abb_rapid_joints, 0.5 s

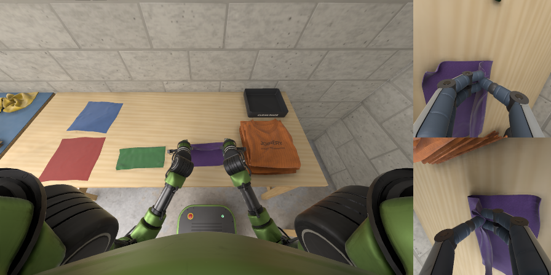R joints -25 -19 126 -31 -45 -147, 477 -109 58, 48 3 -88, -88 -1 -48, 0, tips 0 -5 141, 12 7 144, -12 7 144. L joints -28 -19 126 -41 -50 -138, 469 114 58, 48 3 -88, 88 7 48, 0, tips 0 4 141, 12 -5 144, -12 -6 144. Torso joints 580. Base. Head 0 58. Camera 100 0 772, 53 0 -85, 0 -100 0
T_ROB_R: MoveAbsJ [-24.6,-19.2,126.5,-30.8,-44.7,-147.1], vmax, fine, tool0;
T_ROB_R: g_MoveTo 0.0;
T_ROB_R: Set_thumb [0.0,-5.0,141.1];
T_ROB_R: Set_index [11.5,6.9,143.6];
T_ROB_R: Set_middle [-11.5,6.7,143.6];
T_ROB_L: MoveAbsJ [-28.4,-19.2,126.4,-40.7,-50.1,-137.7], vmax, fine, tool0;
T_ROB_L: g_MoveTo 0.0;
T_ROB_L: Set_thumb [0.0,3.8,141.2];
T_ROB_L: Set_index [11.5,-5.3,144.2];
T_ROB_L: Set_middle [-11.5,-6.3,144.3];
Set_torso [580.1];
Set_base [0.0,0.0,0.0];
Set_head [0.0,58.0];

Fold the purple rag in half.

T_ROB_R: MoveAbsJ [-27.8,-24.7,124.3,-42.6,-37.8,-134.2], vmax, fine, tool0;
T_ROB_R: Set_thumb [0.0,9.3,133.1];
T_ROB_R: Set_index [11.5,-5.2,138.2];
T_ROB_R: Set_middle [-11.5,-6.1,137.6];
T_ROB_L: MoveAbsJ [-32.3,-24.3,124.1,-51.7,-45.1,-124.8], vmax, fine, tool0;
T_ROB_L: Set_thumb [0.0,-10.8,133.1];
T_ROB_L: Set_index [11.5,7.1,137.7];
T_ROB_L: Set_middle [-11.5,7.5,137.9];
